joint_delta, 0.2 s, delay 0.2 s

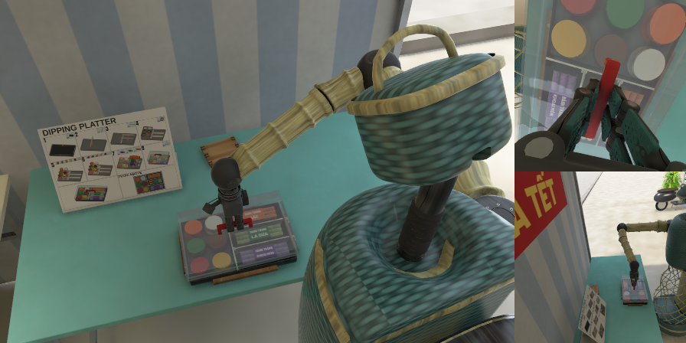R joints 94 13 67 110 85 70 16, 572 134 921, 2 -2 -100, 99 -16 2, 15. Torso joints 764. Base. Camera -215 349 2039, 63 -24 -74, -38 -92 -3

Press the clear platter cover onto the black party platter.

R486497493496476498508485 T501 B500500500
